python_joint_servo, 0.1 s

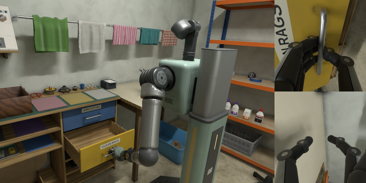R joints 15 14 4 116 -21 -60 28, 699 -284 889, 93 -1 -36, 36 -1 93, 31, tips 0 -25 145, 23 102 129, 0 24 147, -23 103 129. L joints -23 20 -32 87 33 0 21, 435 225 466, 91 3 -41, -41 0 -91, 0, tips 0 5 143, 23 2 143, 0 -6 147, -23 2 143. Torso joints 573. Base. Camera -523 860 1286, 72 -63 -29, -65 -76 6
right.servo_j([0.267, 0.238, 0.062, 2.019, -0.372, -1.046, 0.491])
right.gripper.move(0.031)
right.move_thumb(0.000, -0.025, 0.145)
right.move_index(0.023, 0.102, 0.129)
right.move_middle(0.000, 0.024, 0.147)
right.move_ring(-0.023, 0.103, 0.129)
left.servo_j([-0.394, 0.350, -0.559, 1.522, 0.575, 0.007, 0.373])
left.gripper.move(0.000)
left.move_thumb(0.000, 0.005, 0.143)
left.move_index(0.023, 0.002, 0.143)
left.move_middle(0.000, -0.006, 0.147)
left.move_ring(-0.023, 0.002, 0.143)
torso.move(0.573)
base.move(0.000, 0.000, 0.000)

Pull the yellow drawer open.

right.servo_j([0.266, 0.238, 0.063, 2.020, -0.372, -1.045, 0.491])
right.move_thumb(0.000, -0.026, 0.145)
left.servo_j([-0.411, 0.353, -0.562, 1.537, 0.583, 0.010, 0.369])
left.move_thumb(0.000, -0.013, 0.133)
left.move_index(0.023, 0.006, 0.141)
left.move_middle(0.000, 0.008, 0.140)
left.move_ring(-0.023, 0.006, 0.141)
